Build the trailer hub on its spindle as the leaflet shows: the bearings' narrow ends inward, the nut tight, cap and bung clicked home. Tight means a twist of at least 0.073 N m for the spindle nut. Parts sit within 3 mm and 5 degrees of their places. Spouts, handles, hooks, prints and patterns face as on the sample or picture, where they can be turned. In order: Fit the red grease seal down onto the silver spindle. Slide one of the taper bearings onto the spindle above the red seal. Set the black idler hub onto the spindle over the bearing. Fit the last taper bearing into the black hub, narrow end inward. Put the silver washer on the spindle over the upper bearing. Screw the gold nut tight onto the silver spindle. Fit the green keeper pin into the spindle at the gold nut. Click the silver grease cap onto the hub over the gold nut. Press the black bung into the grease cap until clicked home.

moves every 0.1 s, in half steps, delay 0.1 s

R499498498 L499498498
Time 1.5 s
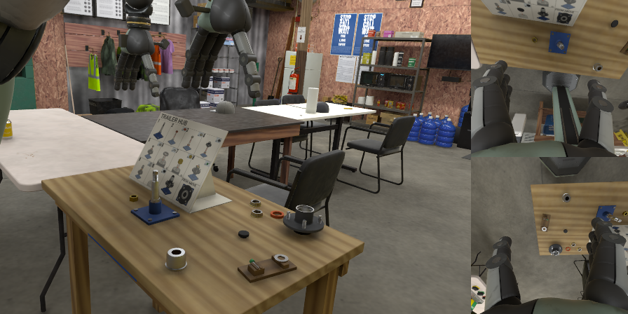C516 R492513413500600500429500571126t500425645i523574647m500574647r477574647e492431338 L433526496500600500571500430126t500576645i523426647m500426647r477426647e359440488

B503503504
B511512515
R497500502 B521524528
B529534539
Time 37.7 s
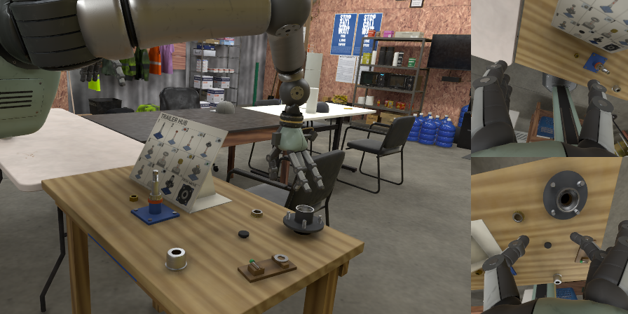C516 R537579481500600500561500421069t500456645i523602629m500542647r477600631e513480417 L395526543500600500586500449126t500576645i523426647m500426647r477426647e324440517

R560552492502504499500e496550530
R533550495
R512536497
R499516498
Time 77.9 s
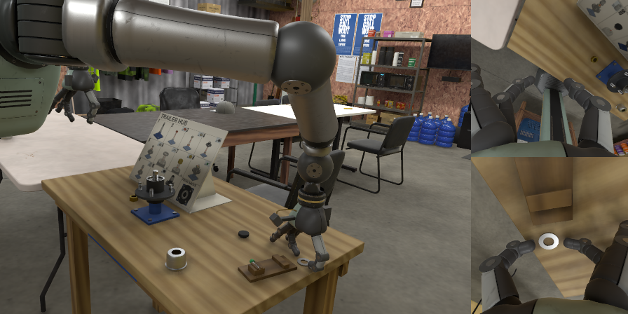C516 R544614440501600500457500590042t500469629i523603629m500529631r477599632e519501383 L379556534500600500596500472047t500533645i523398629m500468647r477398629e309457526

R497500499
Rr500503497
R497500499r500502498
Rr500501499
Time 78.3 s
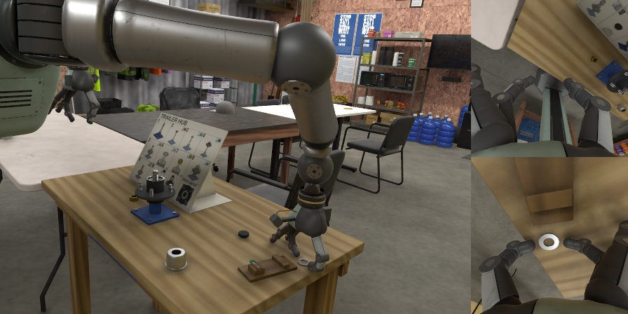C516 R544615440501600500457500590042t500469629i523603629m500529631r477602630e519501383 L379556534500600500596500472047t500533645i523398629m500468647r477398629e309457526

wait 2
Rt500504500m500497500
Rt500506500m500495500
hold
Rt500504500m500495500
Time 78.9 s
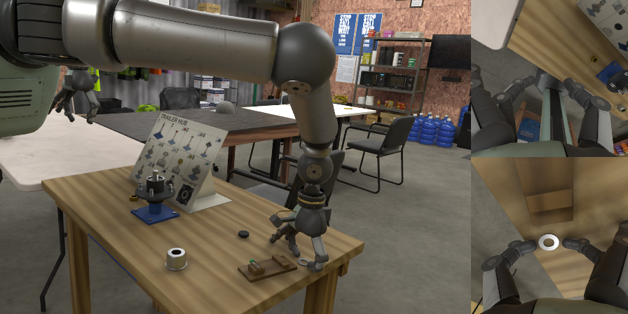C516 R544615440501600500457500590036t500473629i523603629m500526630r477603629e519501383 L379556534500600500596500472047t500533645i523398629m500468647r477398629e309457526

Rt500503500m500495500
R498500501m500495500
Rt500503499m500495500
Rt500503500m500495500
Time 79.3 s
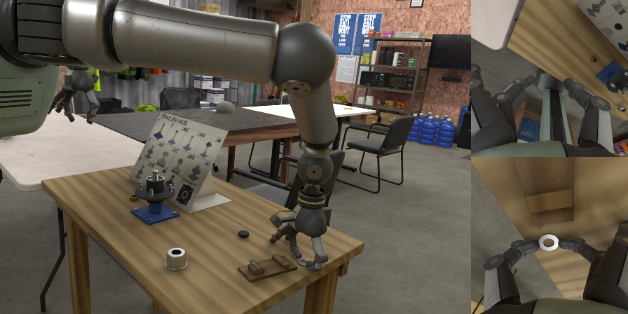C516 R544615440501600500457501590027t500476629i523603629m500520630r477603629e519501384 L379556533500600500596500472047t500533645i523398629m500468647r477398629e309457526

Rt500500499i500499501m500498499r500499501
Rt500501499i500495504m500495498r500494505
R499500498i500494505
R499498498t500504499i500494505m500494498r500494505
Ri500494505r500494505
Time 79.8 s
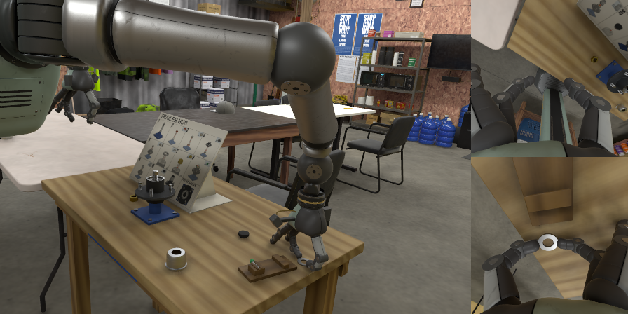C516 R544615440501600500457500590026t500475629i523600631m500519630r477599632e519501384 L379556534500600500596500472047t500533645i523398629m500468647r477398629e309457526

Ri500494505r500494505
Ri500494505r500494505
R498502496
Ri500494505r500494505
R498500496
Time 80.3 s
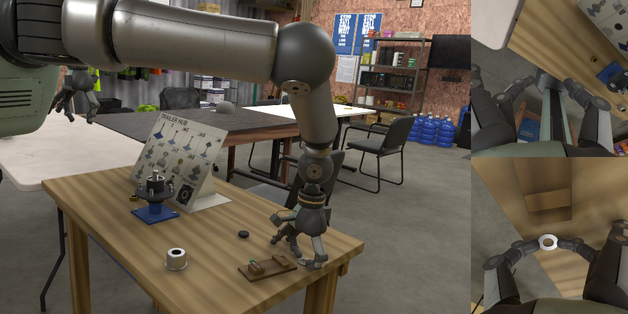C516 R544615440501600501457499590026t500476629i523598634m500519631r477597634e519501383 L378556534500600500596500472047t500533645i523398629m500468647r477398629e309457526

hold
hold
R498484496
R497466497
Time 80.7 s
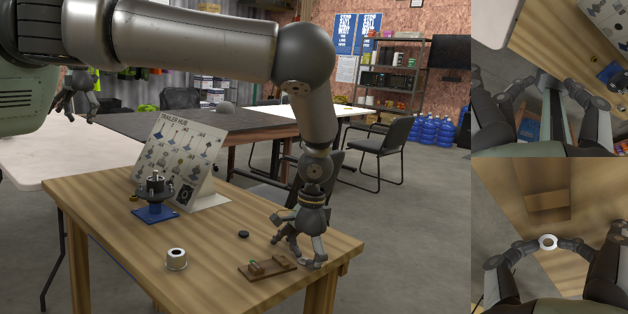C516 R543615440500600501457499590025t500476629i523597634m500519631r477596635e518501383 L378556534500600500596500472047t500533645i523398629m500468647r477398629e309457526

R482444508498498501500
R462432519
R438440533499496498500
R422456540499494498500
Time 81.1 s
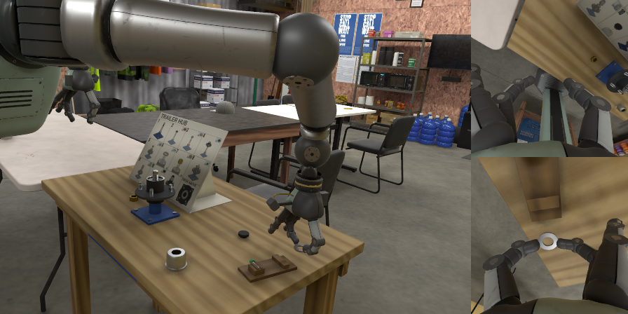C516 R540604442500600500457500590025t500476629i523592638m500518630r477592638e518498380 L379556533500600500596500472047t500533645i523398629m500468647r477398629e309457526

R412462544498494501500
R413464546498492501500e504486540
R413466546498492501500e504482549
R412466544498492501500e502482554
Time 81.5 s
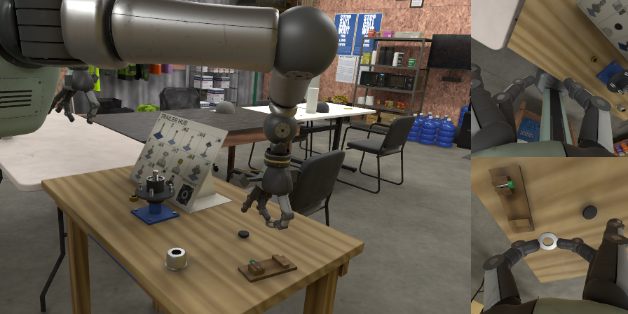C516 R522595451501600500452501588025t500476629i523592638m500518630r477592638e519495385 L379556534500600500596500472047t500533645i523398629m500468647r477398629e309457526

R414466544500490500500
R411466547500490500500e498478562
R411466545498490501500e494466572
R412466544498490501500e488454577
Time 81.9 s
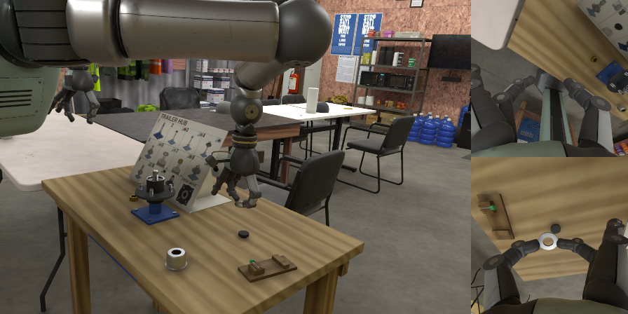C516 R503588462501600499446502584025t500476629i523592638m500518630r477592638e519491397 L379556534500600500596500472047t500533645i523398629m500468647r477398629e309457526

R414466544498490501500e483462577
R412464544499490503500e473458584
R414466544499490503500e468452582
R416466543500490500500
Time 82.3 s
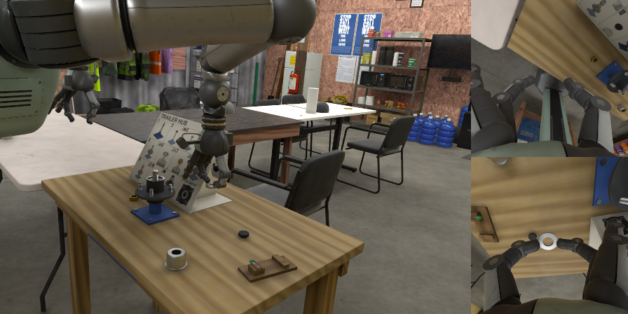C516 R484581472501600498440502580025t500476629i523592638m500518630r477592638e515482414 L378556534500600500596500472047t500533645i523398629m500468647r477398629e309457526

R414466544500490500500e462474578
R412466544499490503500e451458578
R414466544499492503500e445458574
R418470542500492500500e447476569
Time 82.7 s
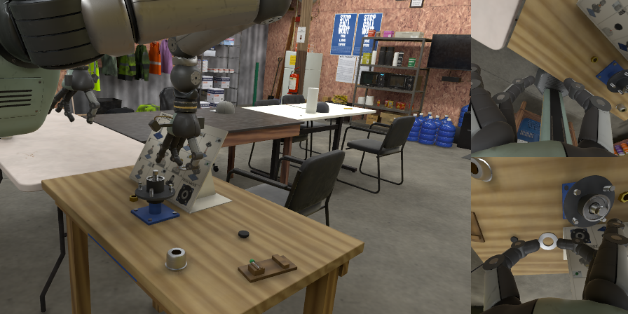C516 R465574482501600497434503575025t500476629i523592638m500518630r477592638e505473431 L378556534500600500596500472047t500533645i523398629m500468647r477398629e309457526

R419490539500492500500e448498571
R427514534498492501500e452514566
R459528520e471520543
R483532507501498502500e489520520
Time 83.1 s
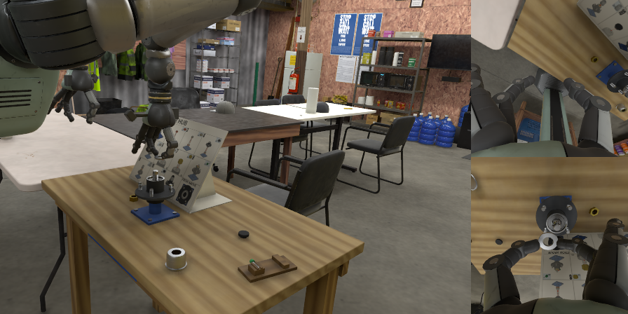C516 R448572491502600496429504571025t500476629i523592638m500518630r477592638e494471446 L378556534501600500596499472047t500533645i523398629m500468647r477398629e309457526

R499520498503498501500
hold
hold
hold
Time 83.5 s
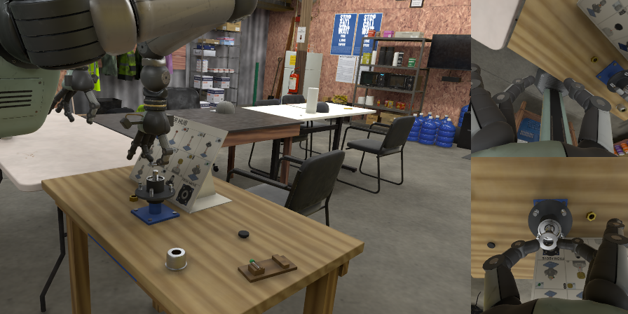C516 R446576492501600496428503570025t500476629i523592638m500518630r477592638e493473449 L378556534501600500596499472047t500533645i523398629m500468647r477398629e309457526

hold
hold
hold
R503498497
hold
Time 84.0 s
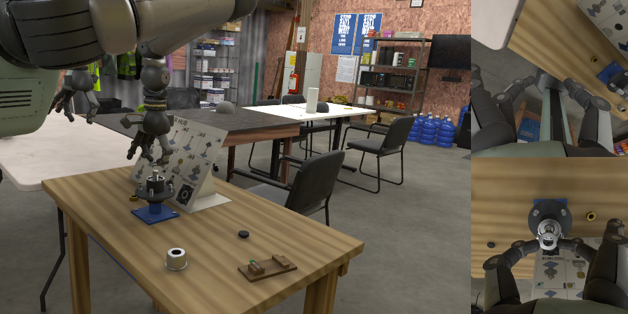C516 R446576492501600497428503570025t500476629i523592638m500518630r477592638e493473449 L378556534501600500596499472047t500533645i523398629m500468647r477398629e309457526

hold
hold
R500506500498500505500
R499514503495500509500
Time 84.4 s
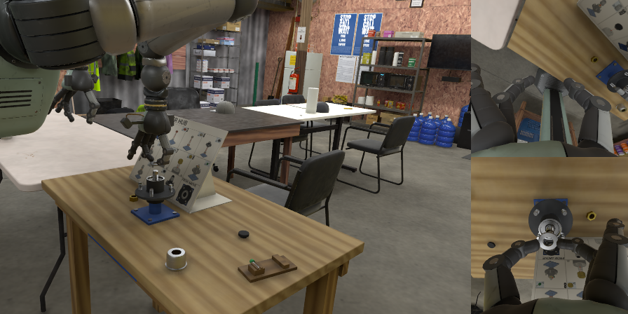C516 R446576492501600497428503570025t500476629i523592638m500518630r477592638e493473448 L378556534501600500596499472047t500533645i523398629m500468647r477398629e309457526

R500518500
R499520498499500503500
R499524498
R501526497
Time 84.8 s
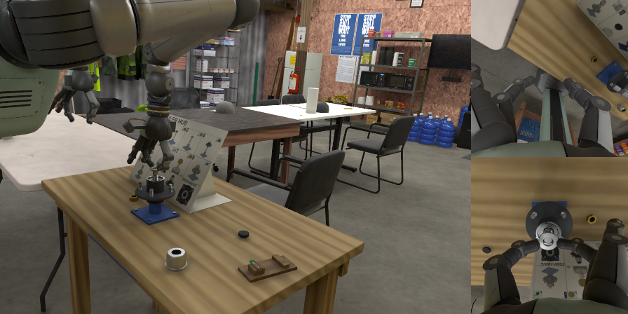C516 R446581493497600494428502570025t500476629i523592638m500518630r477592638e494476449 L378556534501600500596499472047t500533645i523398629m500468647r477398629e309457526

R501524497
R501520497
R499512498
hold
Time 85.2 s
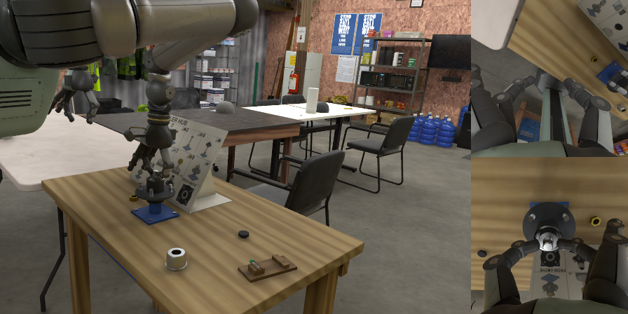C516 R446586492497600494428502570025t500476629i523592638m500518630r477592638e494480450 L378556534501600500596499472047t500533645i523398629m500468647r477398629e309457526

hold
hold
R501496497t500502499m500497499
Rt500501500m500499500
Rt500499500m500501500
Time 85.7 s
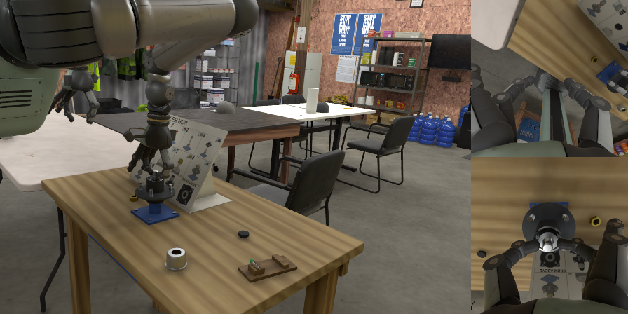C516 R446586492497600494428502570025t500476629i523592638m500518631r477592638e494480450 L378556534501600500596499472047t500533645i523398629m500468647r477398629e309457526

R499498498
Rt500498500m500502500
Rt500496500i500505496m500506500r500505496
Rt500493500i500507495m500509500r500507494
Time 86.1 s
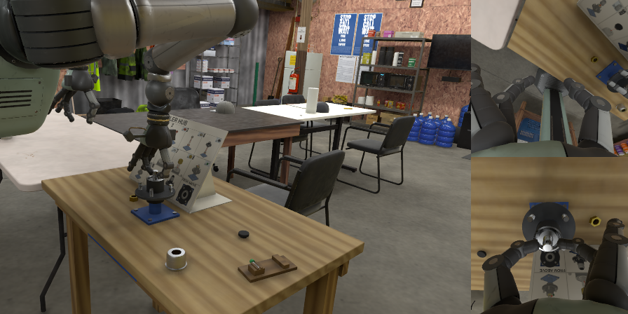C516 R446586493497600494428502570027t500475629i523592638m500520631r477592638e494480450 L378556534501600500596499472047t500533645i523398629m500468647r477398629e309457526

Rm500508500r500507494
Rt500496500i500506495r500507494
Rm500503500
Rr500504497
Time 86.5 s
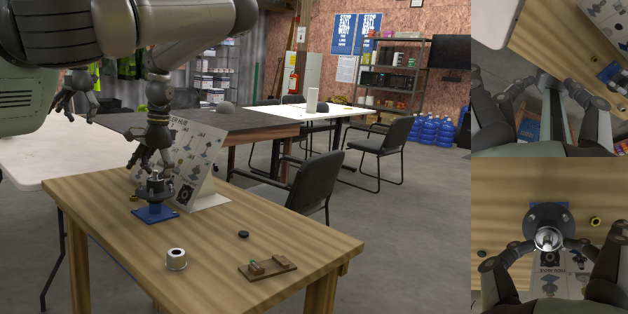C516 R446586493497600494428502570041t500469629i523599633m500528631r477600631e494480450 L378556534501600500596499472047t500533645i523398629m500468647r477398629e309457526

Ri500503497
R501492497
R501482497
R501466497i500503497
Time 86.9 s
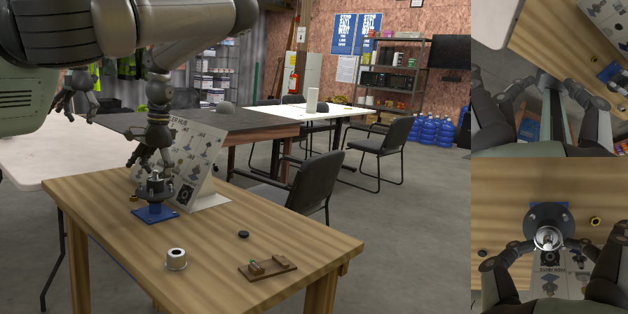C516 R446585493497600494428502570043t500469629i523600631m500529631r477603629e494480450 L378556534501600500596499472047t500533645i523398629m500468647r477398629e309457526

R501454497
R499456498e499470492
R499468498
R499482498
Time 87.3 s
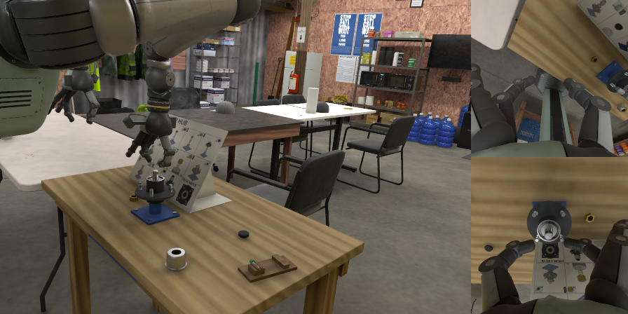C516 R446576492497600495428501570043t500469629i523600632m500529631r477603629e494475448 L378556534501600500596499472047t500533645i523398629m500468647r477398629e309457526

R501492497
hold
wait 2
Rt500498503m500503503
Rt500488512m500514512
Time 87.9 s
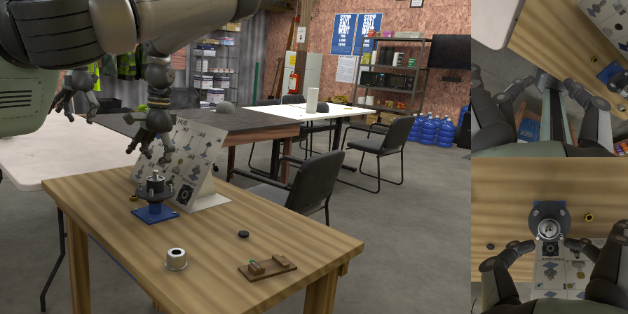C516 R446575492497600494428502570043t500469629i523600632m500529631r477603629e494473447 L378556534501600500596499472047t500533645i523398629m500468647r477398629e309457526

Rt500473517m500530516
Rt500461513m500538512
Rt500469506m500526505
Rt500481500m500516500
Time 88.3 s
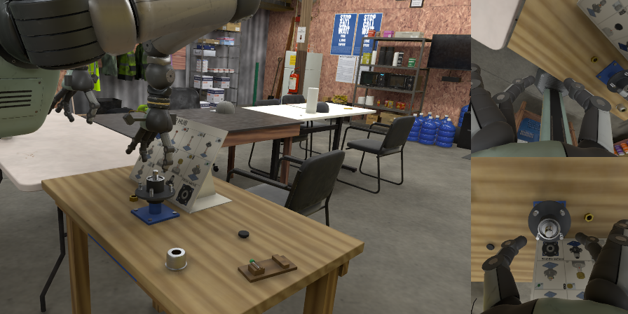C516 R446575492497600494428502570095t500446646i523600632m500558647r477603629e494473447 L378556534501600500596499472047t500533645i523398629m500468647r477398629e309457526

Rt500491498
hold
Rt500499499i500503498m500499500
R500486500t500503500m500495500 L497498499
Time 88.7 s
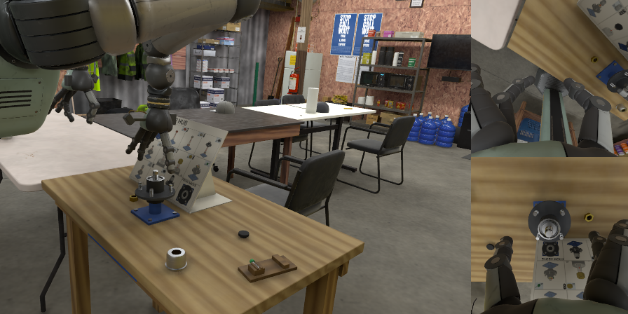C516 R446575492497600494428502570126t500426645i523600631m500574647r477603629e494473447 L378556534501600500596499472047t500533645i523398629m500468647r477398629e309457526

R498470501t500507500m500492500 L496498500
R489452509502496499500t500509500m500491500 L489498505500498500500
R476440521503492501500t500510499m500490499 L483498507500496500500
R461470536503474501500t500509499m500490499 L476500510500494500500
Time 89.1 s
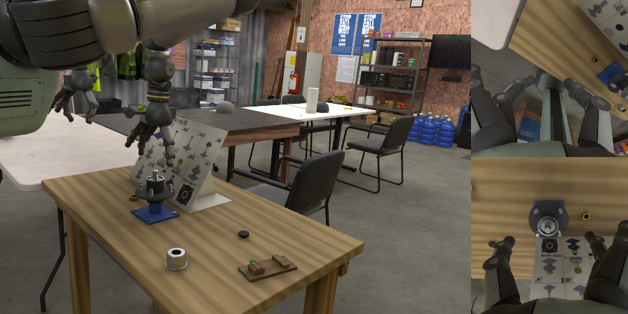C516 R445569494497600495427501569116t500432646i523602629m500565647r477603629e493470447 L377556534500600500596499472047t500533645i523398629m500468647r477398629e308457525

R449522548504450500500t500507499m500489499e445504554 L470500515500492500500
R448562551504440500500t500506500m500489500e441520560 L465500520501490502500
R450574550506442499500t500506500m500489500 L461498521501486502500
R453576547506444499500t500507500m500489501 L465498520500486500500
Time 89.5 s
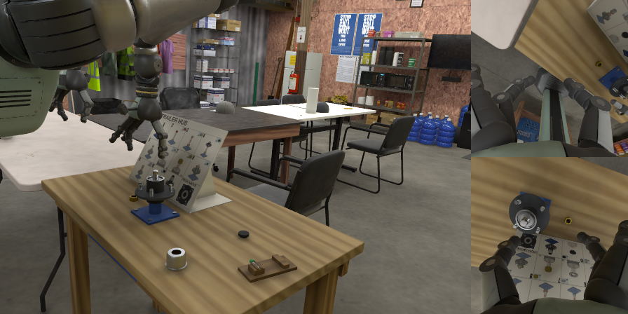C516 R436572504498600496410500543094t500441645i523603629m500552646r477603629e483470457 L371556538500600500598500478047t500533645i523398629m500468647r477398629e303459525

R455576541507446501500t500508500m500489500 L468498516500490500500
R463582536504450500500t500509500m500488500 L471498513501492502500
R473586527504456500500t500509500m500488500 L478498510501494502500
R485570515504470500500t500509500m500495500 L485498506
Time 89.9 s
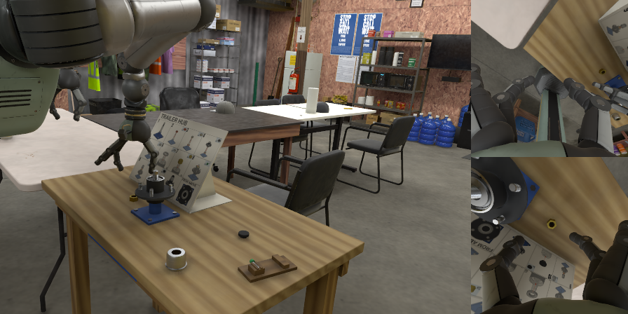C516 R426589514499600498400499503073t500449645i523603629m500539647r477603629e469480468 L363556543500600500599500487047t500533645i523398629m500468647r477398629e296461523

R493548503504482500500t500509500m500495500e481528512 L491496504
R499524498502492499500t500509500e492512506
Rt500509500e493504503
hold
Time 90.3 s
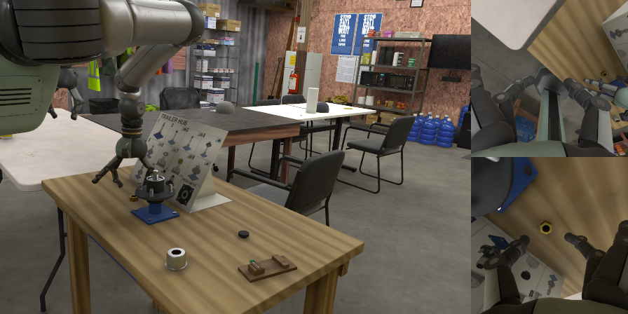C516 R424601516500600500401500487056t500458645i523603629m500532647r477603629e465486471 L361556544500600500599500488047t500533645i523398629m500468647r477398629e294461523

Rt500509498i500498502m500484496r500498501
Rt500501500i500501500m500499500r500499500 L501498497
Rt500503500r500501499
hold
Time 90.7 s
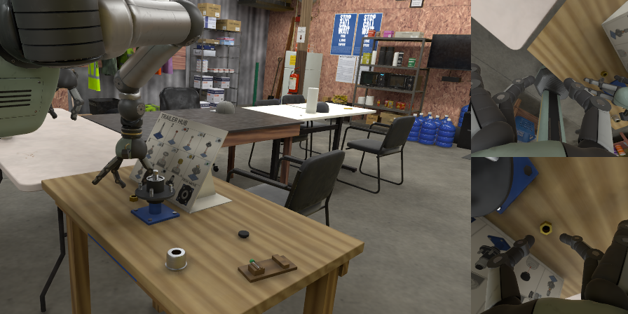C516 R424601516500600500401500487040t500466644i523602630m500523645r477601631e464486471 L361556544500600500599500488047t500533645i523398629m500468647r477398629e294462522

L502498495
L504498494
Rt500501500
hold
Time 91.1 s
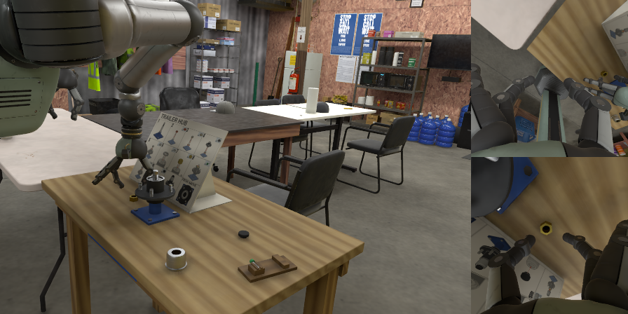C516 R424601516500600500401500487045t500467645i523602630m500530647r477603629e464486471 L361556544500600500599500488047t500533645i523398629m500468647r477398629e295462523

hold
R503510497t500502500i500501499m500498500
R507522497502500499500t500505500m500495500
R507528497
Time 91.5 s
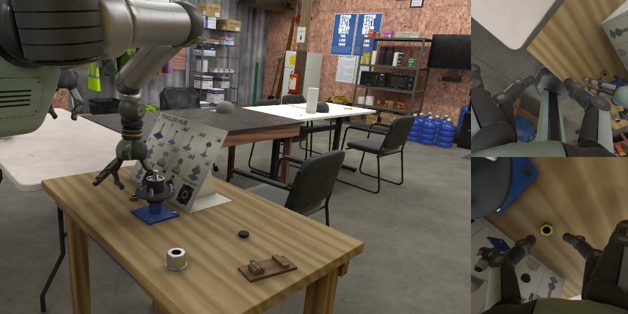C516 R424603516500600500401500487044t500468645i523602630m500529647r477603629e464487471 L361556544500600500599500488047t500533645i523398629m500468647r477398629e295462523

R506528498t500505500i500501499m500495500
R503526497t500505500m500495500
R501518497t500505500m500495500
R501510497t500505500m500495500
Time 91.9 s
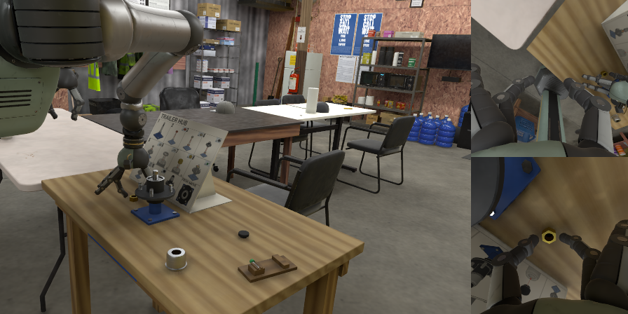C516 R425609516500600500401500487032t500474645i523601631m500523647r477603629e464491471 L361556544500600500599500488047t500533645i523398629m500468647r477398629e295462523

Rt500505500m500495500
Rt500505500m500495500
Rt500505500m500495500
Rt500501500m500499500
Rt500505498i500501499m500492497r500498502
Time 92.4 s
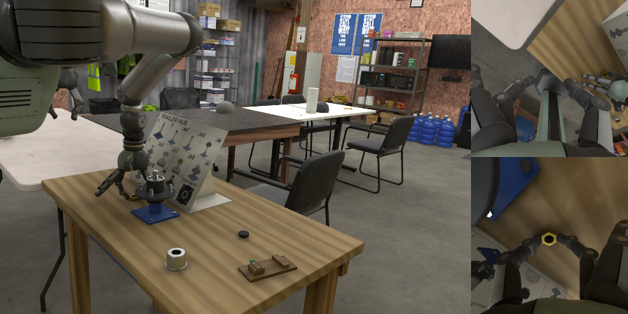C516 R425610516500600500401500487022t500479645i523601631m500518647r477603629e464492471 L361556544500600500599500488047t500533645i523398629m500468647r477398629e295462523

Rt500509496i500497502m500485493r500494505
Rt500513495i500494505m500480491
Ri500493506m500481492r500494505
Ri500495504r500494505
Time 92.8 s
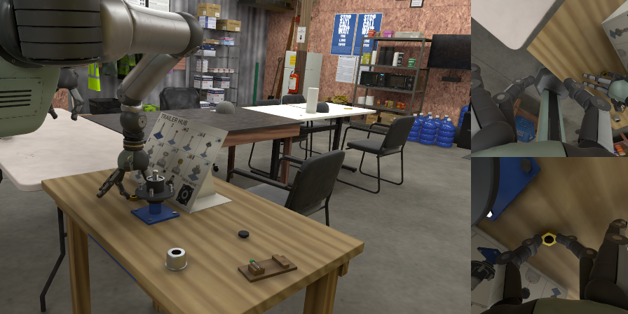C516 R425610516500600500401500487019t500480644i523595636m500517646r477598633e464492471 L361556544500600500599500488047t500533645i523398629m500468647r477398629e295462523

Ri500496503r500494505
Ri500496502r500493505
hold
hold
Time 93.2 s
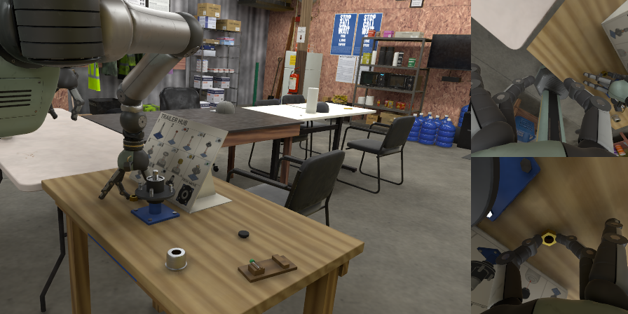C516 R425610516500600500401500487019t500480644i523589640m500516646r477591639e464492471 L361556544500600500599500488047t500533645i523398629m500468647r477398629e295462523

R501484497i500494503r500496502
R501466497501498502500
R504444494500478500500i500493504r500496502
R509428490500452500500i500494503r500495503
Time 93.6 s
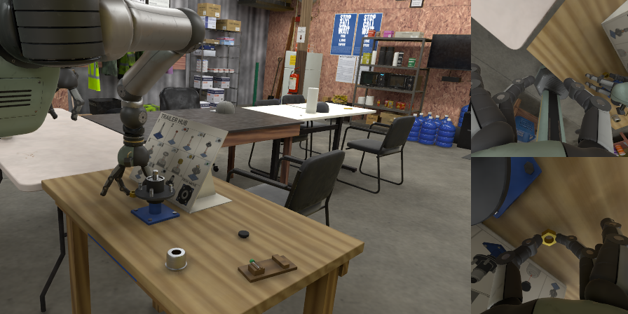C516 R425605516500600500401500484019t500480644i523584642m500516646r477586641e465490471 L361556544500600500599500488047t500533645i523398629m500468647r477398629e295462523

R510426487500428500500e501422487
R512430486500412500500e494420485
R510436489500406500500i500498501m500482493e491428484
R510444489500406500500e490436482
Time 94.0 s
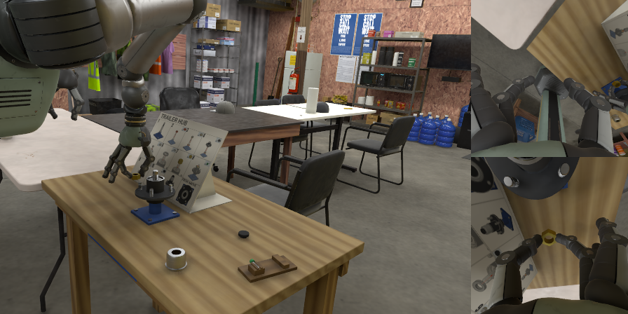C516 R428590513500600500426500433019t500480644i523579644m500516646r477582644e466474468 L361556544500600500599500488047t500533645i523398629m500468647r477398629e295462523

R512448488500404500500e497450482
R510454487500404500500e505462482
R512458486501404502500e499460483 L501498497
R513464484501406502500e505468482
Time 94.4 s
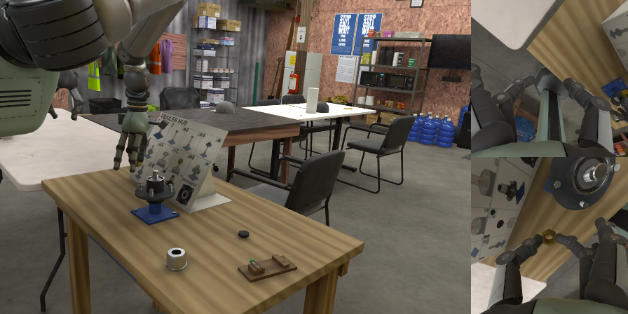C516 R429579511500600500489500401019t500480644i523578645m500516646r477582644e466462464 L361556544500600500599500488047t500533645i523398629m500468647r477398629e295462523

R514468483500404500500e507474482
R516472482500404500500e510478483
R518476481500406500500e512480482
R518478477500406500500e516484482
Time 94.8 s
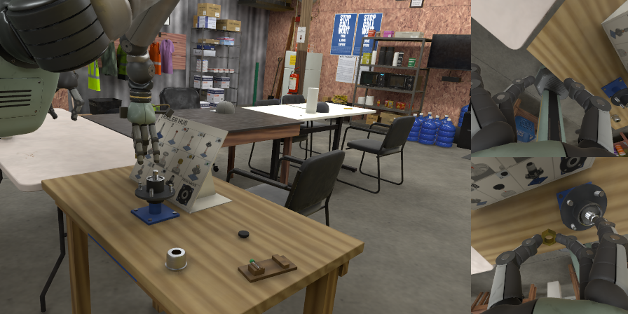C516 R433573508500600500557500418019t500480644i523578645m500516646r477582644e467455459 L361556544500600500599500488047t500533645i523398629m500468647r477398629e295462523

R521482473500404500500e520486480
R525486472501404502500e528494479
R528492468501406502500e536502478
R532496464502406499500e537500475
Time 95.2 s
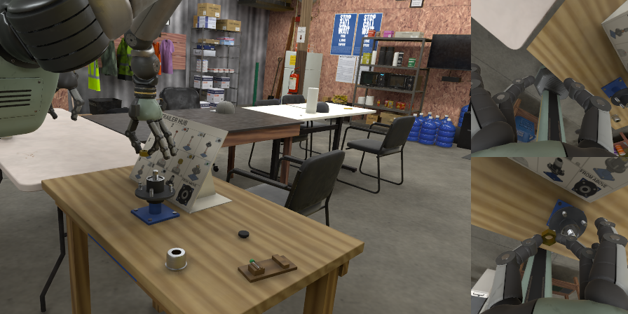C516 R438570502500600499597500476019t500480644i523578645m500516646r477582644e472452454 L361556544500600500599500488047t500533645i523398629m500468647r477398629e295462523

R536502458500412500500e542508475
R536508458500424500500e539508474
R529508466500444500500
R520506476500468500500
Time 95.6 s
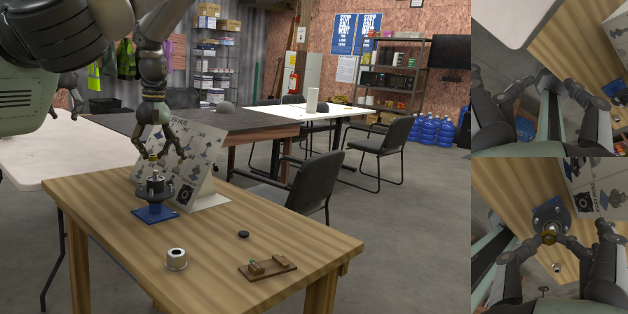C516 R445571494501600500593500537019t500480644i523578645m500516646r477582644e481452448 L361556544500600500599500488047t500533645i523398629m500468647r477398629e295462523

R510502489500486500500
R503500497
hold
hold
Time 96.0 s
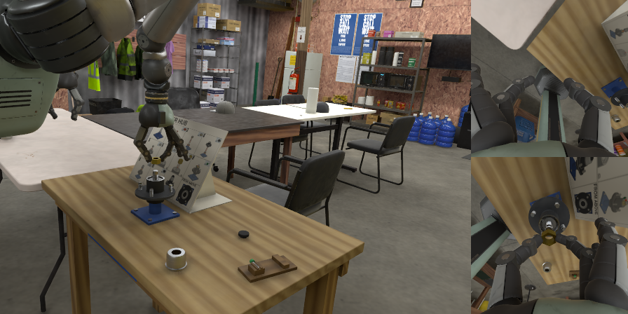C516 R447571492501600500589500546019t500480644i523578645m500516646r477582644e483452446 L361556544500600500599500488047t500533645i523398629m500468647r477398629e295462523

R501502497500488500500
R501504497500476500500
R501506497502470499500
R501506497503464501500
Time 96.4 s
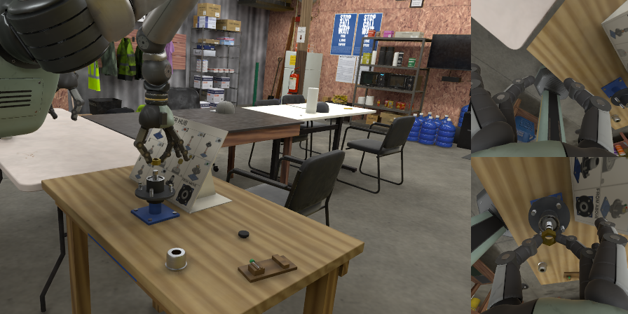C516 R447572492501600500582499557019t500480644i523578645m500516646r477582644e482452447 L361556544500600500599500488047t500533645i523398629m500468647r477398629e295462523

R498508496501464502500
R498510496500470500500
R501516497502482499500
R501522497
